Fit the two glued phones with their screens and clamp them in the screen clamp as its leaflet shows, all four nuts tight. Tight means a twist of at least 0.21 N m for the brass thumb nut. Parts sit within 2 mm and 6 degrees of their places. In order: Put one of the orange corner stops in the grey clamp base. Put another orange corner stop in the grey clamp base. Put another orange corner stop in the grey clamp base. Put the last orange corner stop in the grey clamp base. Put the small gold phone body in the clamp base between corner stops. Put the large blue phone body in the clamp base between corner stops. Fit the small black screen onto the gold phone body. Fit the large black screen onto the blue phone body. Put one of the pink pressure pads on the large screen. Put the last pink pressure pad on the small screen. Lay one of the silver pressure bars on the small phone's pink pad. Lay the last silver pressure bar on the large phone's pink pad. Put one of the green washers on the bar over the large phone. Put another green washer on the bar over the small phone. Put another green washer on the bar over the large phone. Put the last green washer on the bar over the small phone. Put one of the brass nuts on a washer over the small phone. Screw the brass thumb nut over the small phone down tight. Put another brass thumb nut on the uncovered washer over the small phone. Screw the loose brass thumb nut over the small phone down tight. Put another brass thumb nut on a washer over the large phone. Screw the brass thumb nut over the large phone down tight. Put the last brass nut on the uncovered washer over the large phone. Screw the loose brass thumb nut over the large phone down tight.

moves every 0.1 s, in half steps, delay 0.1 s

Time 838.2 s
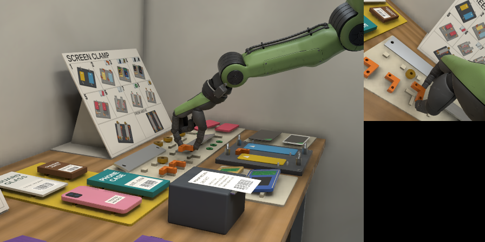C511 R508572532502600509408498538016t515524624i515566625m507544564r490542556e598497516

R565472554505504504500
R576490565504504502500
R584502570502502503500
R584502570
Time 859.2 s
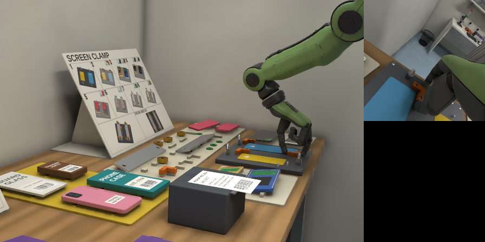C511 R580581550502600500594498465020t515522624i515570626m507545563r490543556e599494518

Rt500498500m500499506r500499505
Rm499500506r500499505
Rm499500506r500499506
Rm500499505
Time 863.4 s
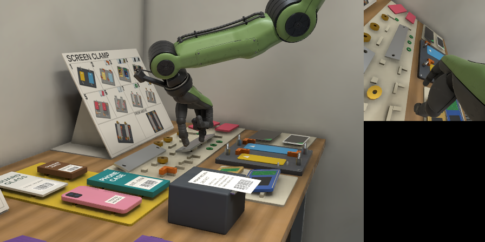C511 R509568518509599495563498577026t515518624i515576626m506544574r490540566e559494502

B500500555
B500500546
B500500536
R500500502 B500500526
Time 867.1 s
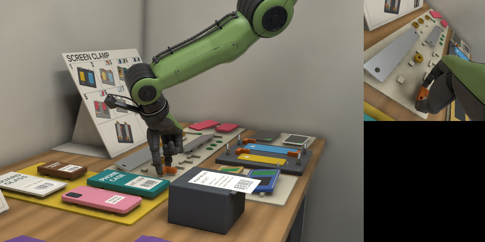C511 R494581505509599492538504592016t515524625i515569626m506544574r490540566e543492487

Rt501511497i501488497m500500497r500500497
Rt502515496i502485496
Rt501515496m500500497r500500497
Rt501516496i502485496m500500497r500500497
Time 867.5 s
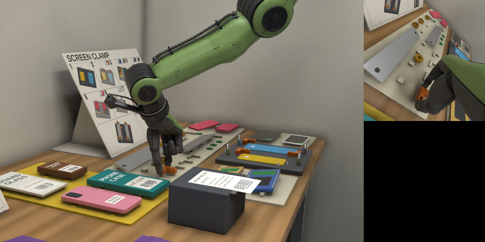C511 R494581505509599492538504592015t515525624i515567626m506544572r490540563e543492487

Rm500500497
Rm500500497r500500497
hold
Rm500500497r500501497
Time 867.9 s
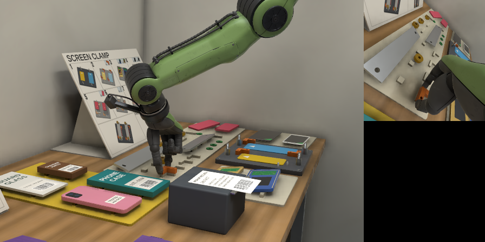C511 R494581505509599492538504592015t515525624i515567626m506544568r490541560e543492487

hold
R500498498m500500497r500501498
R500488498502500500500
R500476500504500500500m500501498r500501499
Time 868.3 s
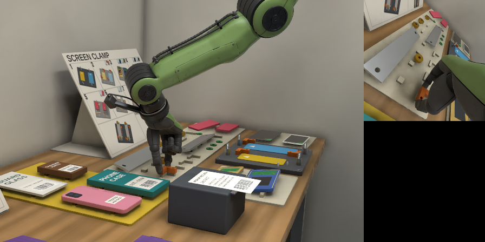C511 R494580504509599492538504592015t515525624i515567626m506544565r490542557e543492487

R503460510506498497500
R508452519507494495500
R521466540508482497500
R535488556504468500500
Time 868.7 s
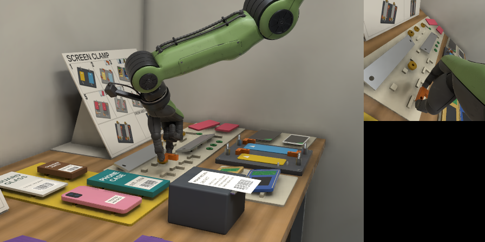C511 R495572507511599497535499594015t515525624i515567626m506545563r490542556e547493491

R544500561502460500500
R543500555502460502500
R542502547500460502500
R541502541500460500500
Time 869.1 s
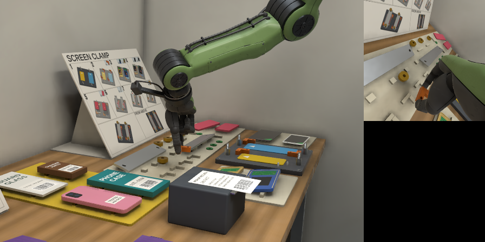C511 R504572519511599502509497600015t515525624i515567626m506545563r490542556e560493505

R543500537500458500500
R545500535498458500500
R546500531498460500500
R548502526496462499500
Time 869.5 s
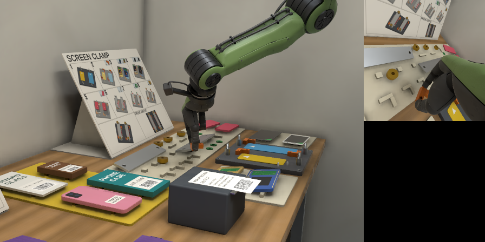C511 R512572527510599504479498598015t515525624i515567626m506545563r490542556e574489518

R549500522496460497500
R551500518493460495500
R552500514493460495500
R556500509493462493500
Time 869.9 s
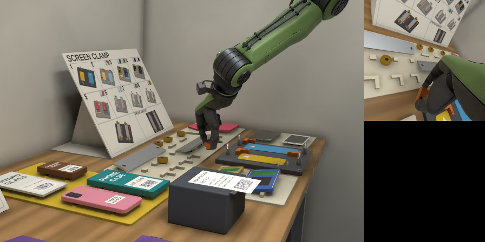C511 R522572531511599504453502588015t515525624i515567626m506545563r490542556e584481528

R559500503493462491500
R562500496491462489500
R565500492491462489500
R567498488490464487500
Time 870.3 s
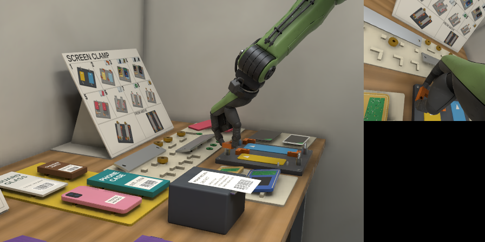C511 R534572532517598502431510572015t515525624i515567626m506545563r490542556e591471536

R563500486491468489500
R557502485491472489500
R546512484493480491500
R535518488495488493500
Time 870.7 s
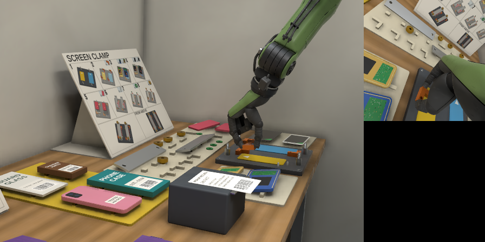C511 R547572529525597501418520554015t515525624i515567626m506545563r490542556e597464540

R521516493
hold
hold
Rt500515497m500500499r500501499
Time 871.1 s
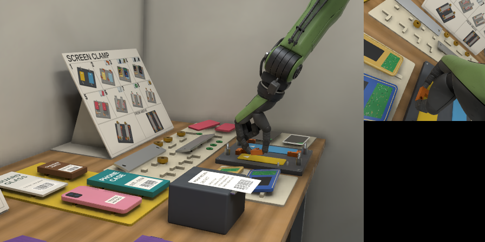C511 R550574528527596500417523551015t515525624i515567626m506545563r490542556e600465539

B500500501
B500500509
B500500523
R498498498 B500500540
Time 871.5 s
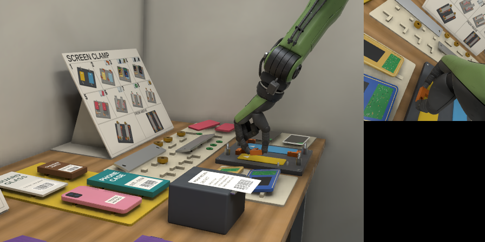C511 R549574527527596500416523550015t514525625i515567626m506545562r490543556e599465539

B500500554
R498500496 B500500565
B500500572
R500500498 B500500575
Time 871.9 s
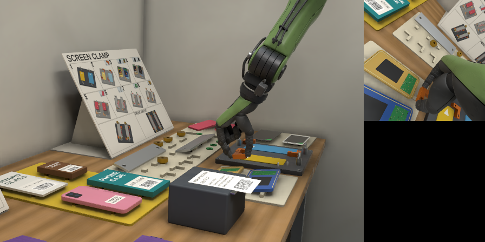C511 R536574514527596505410523536015t514525625i515567626m506545562r490543556e585465535

B500500575
B500500571
B500500561
B500500549
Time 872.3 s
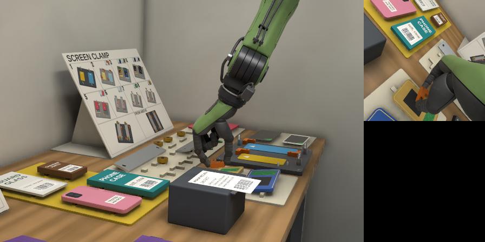C511 R522574496525596510404523517015t514525625i515567626m506545562r490543556e566465526

B500500534
R501500503 B500500518
hold
hold
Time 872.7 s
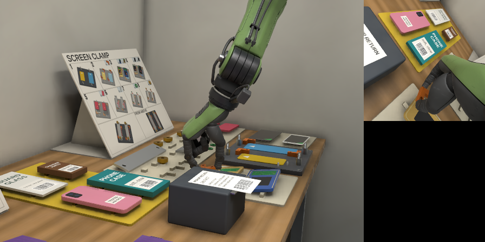C511 R518574487524596512403523509015t514525625i515567626m506545562r490543556e557465520

hold
hold
R500498500
hold
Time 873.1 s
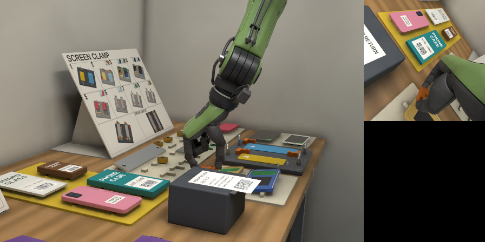C511 R518574487524596512403523509015t514525625i515567626m506545562r490543556e557465520

hold
R505478504499490497500
R512462508499478496500
R520468516498470493500t502515496
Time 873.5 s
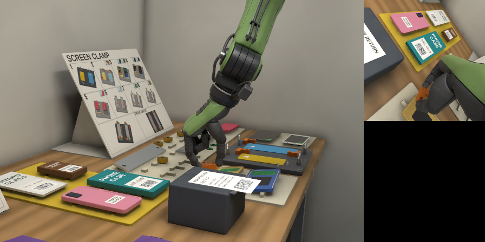C511 R519571488524596513403524504015t514525625i515567626m506545562r490543556e556463521

R527488520497466490500
R532498524495464490500
R531500526495464490500
R531502526495464490500
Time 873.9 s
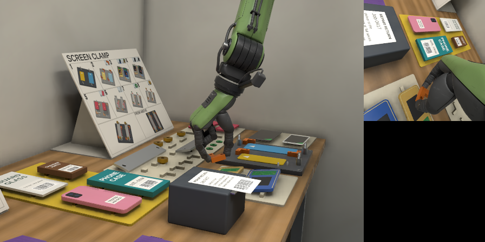C511 R524569492527595517407530480015t514525624i515567626m506545562r490543556e553454525

R534506525496462492500
R539514529498462495500
R544520532497464497500
R541520534492464497500
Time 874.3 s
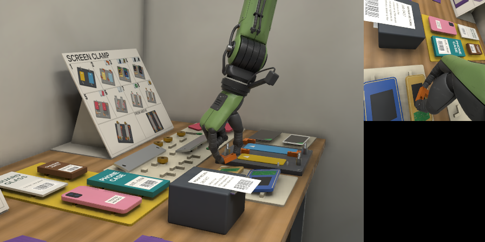C511 R531571498526594522417534456015t514525624i515567626m506545562r490543556e555451527

R534518529485466499500
R527514525480468502500
R524508523476472502500
R527502526473474503500
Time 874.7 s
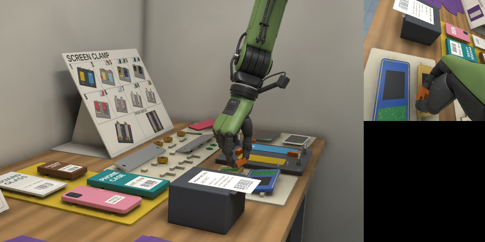C511 R538574504521596518430527434015t514525624i515567626m506545562r490543556e561453527

R531496532473474505500
R545492541473474510500
R557488548476474513500
R574488556481472517500
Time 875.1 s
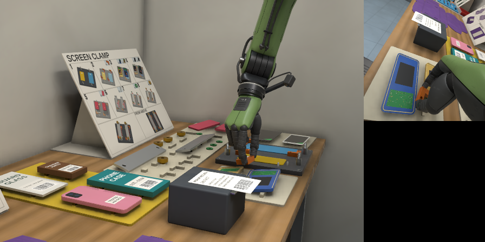C511 R545574511514599503443510419015t514525624i515567626m506545562r490543556e566454528

R585486560486472521500
R593486562494474523500
R593486556498476525500
R573498539506482519500
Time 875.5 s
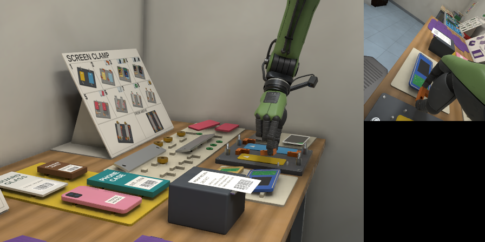C511 R561571523499600496459496409015t514525624i515567626m506545562r490543556e578457527

R551510522513488511500
R523522506516496503500
R509524499515500499500
R499518496
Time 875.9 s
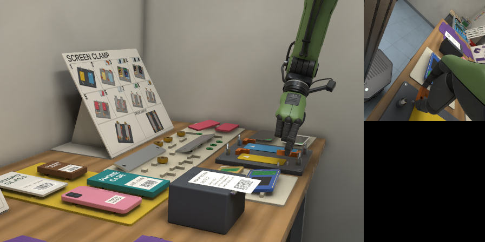C511 R571574527492600504465501406015t514525624i515567626m506545562r490543556e586459525

hold
R500500500503500499500
hold
hold
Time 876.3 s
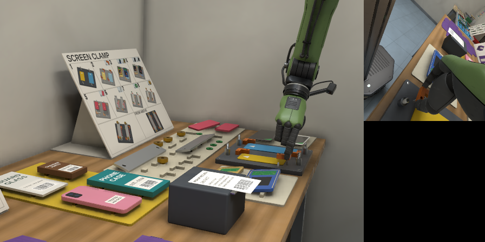C511 R571575527492599507465504406015t514525624i515567626m506545562r490543556e586459525

R497504501497502501500
R499510504495504502500
R499514502494506504500
R502514501496504505500
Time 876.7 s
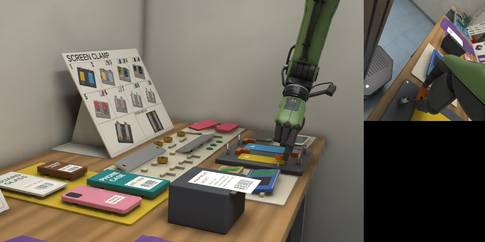C511 R570577528491599506463502407015t514525624i515567626m506545562r490543556e586461524

R503514499
R503514499501502503500
R500514500503500503500
R500512500
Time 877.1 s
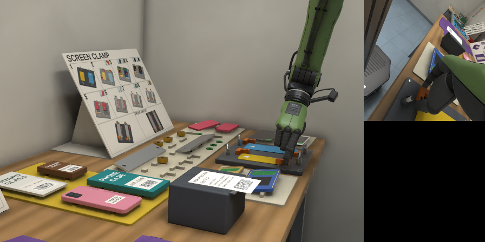C511 R570579527489599505462500408015t514525624i515567626m506545562r490543556e586466521

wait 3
Rt501508498i501492498
Rt500499500i500499500
Rt500499500i500502500
R500500500t500497500i500503500
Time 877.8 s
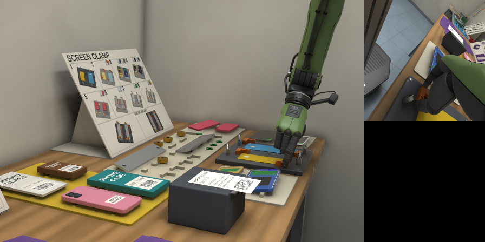C511 R570581527488599506462501407016t514525624i515568626m506545562r490543556e586467520

Rt500497500i500504500
Rt500494500i500506500m500499503r500499502
Rt500497500i500504500m500499507r500499505
Rt501498500m500498507r500499506
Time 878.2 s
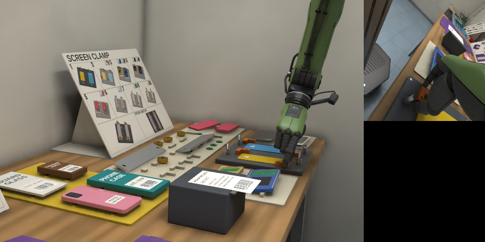C511 R570581527488599506462501408022t514521624i515572626m506545563r490543556e586467520

Rm500499507r500499505
Rm500500505r500499505
Rm500501504r500498504
Rr500499503
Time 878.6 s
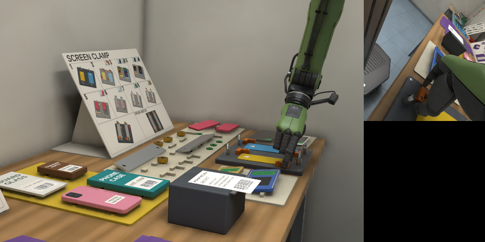C511 R570581527488599506462501407024t515519624i515575626m507543572r490542563e586467520

hold
Rr500500501
hold
R500492500
R500480500499496497500
R500476500499496497500
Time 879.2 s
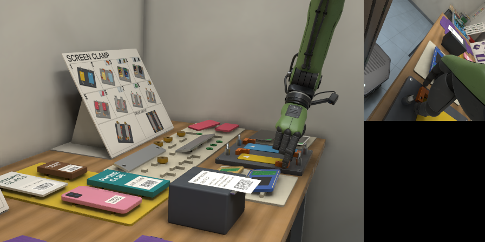C511 R570580527488599505462501407025t515519624i515575626m507544574r490540566e586467520

hold
hold
hold
hold
R500498500500500500500t500497501i501504501m499500505
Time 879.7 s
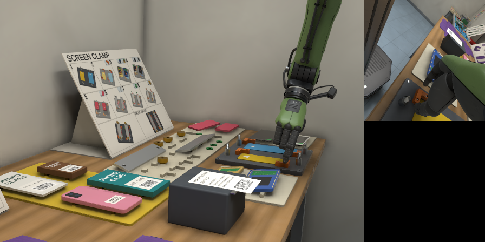C511 R570577527490599505464501407025t515519624i515575626m507544574r490540566e586463522

Rt500488501i502513501m499505523
Rt500477500i505523500m497528544
Rt500473498i505526498m498551545
Rt500480497i506518497m499550527
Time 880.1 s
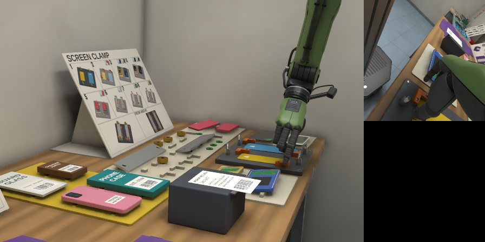C511 R570577527490599505464501407056t515503626i518593627m503556609r490540566e586463523

Ri505509498m502535507
Rm503519500
hold
hold
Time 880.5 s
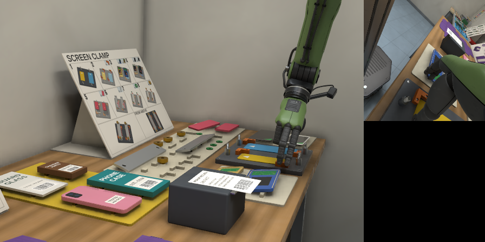C511 R570577527490599505464501407096t515488623i524606624m505604625r490540566e586463523

hold
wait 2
R500488500500496500500t500511502i500495501m500495500
R500478500500492500500t500509502i500490501m500494500
R500480500t500511502i500498501m500497500r500500499
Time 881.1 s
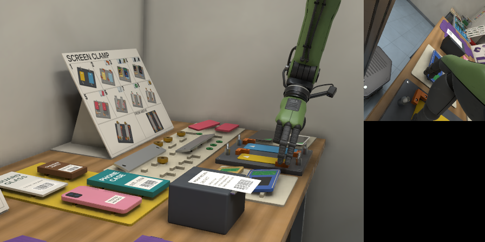C511 R570576527490599504466501406095t515493624i524603625m506604625r490540566e586462523

Rt500504500i500498500m500498500r500499500
R500498500500500500500i500496500m500495500r500499500
Ri500497500m500495500r500500501
Rm500495500
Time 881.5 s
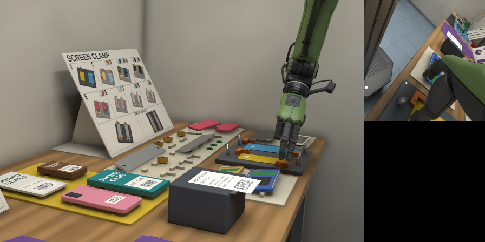C511 R570574527490599504468501405083t515500624i524596627m506599625r490540566e586459525

Ri500499499m500497500 B500500499
Rt500504501i500499500r500500499 B500500490
R501500498t500499500i500497500 B500500473
R503500499t500499500 B500500453
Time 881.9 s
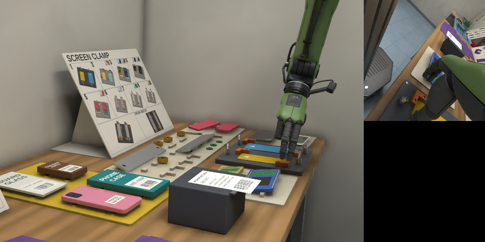C511 R571574528490599504466501406079t515501625i524596626m506595625r490540566e586459525

R504500501 B500500440
Rr500500501 B500500436
B500500440
B500500451
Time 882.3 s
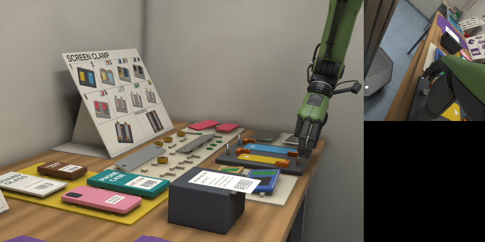C511 R587574535491599506451501413080t515499624i524595626m506595625r490540566e600459529

B500500469
B497500488
B487500500
R498500500 B471500502
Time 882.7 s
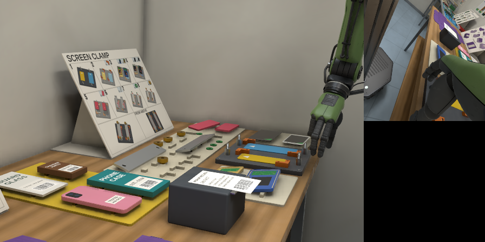C511 R595574537491599507444501417080t515499624i524595626m506595625r490540566e609459531

B456500501
B447500500
B447500500
B454500500
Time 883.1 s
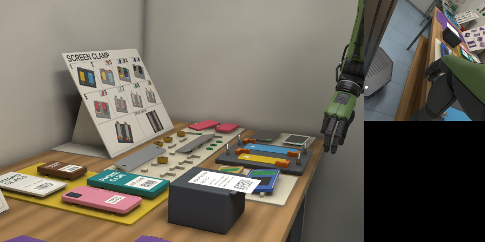C511 R609574549491599507445501417080t515499624i524595626m506595625r490540566e620459541

B468500500
B485500502
B497500512
B501500529
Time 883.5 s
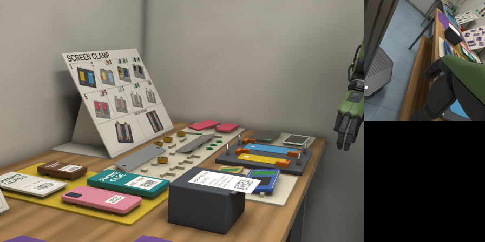C511 R617574556491599506445500416080t515499624i524595626m506595625r490540566e631459549

R496498498 B501500546
B500500554
B500500552
B500500539
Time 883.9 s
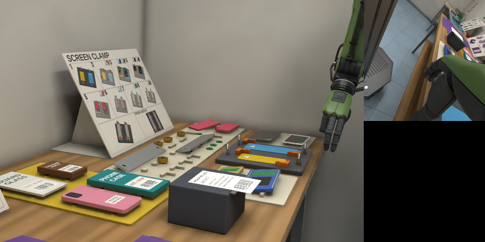C511 R604574552490599505456501410080t515499624i524595626m506595625r490540566e621459547

B500500519
hold
R504500501
hold
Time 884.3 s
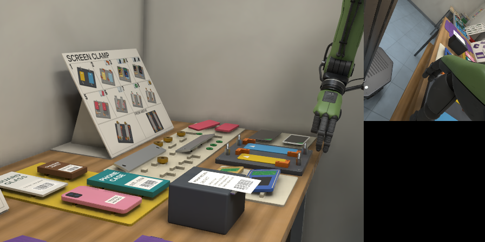C511 R599574549490599505461501408080t515499624i524595626m506595625r490540566e615459546

hold
hold
R486492484493504496500
R471488467484510491500
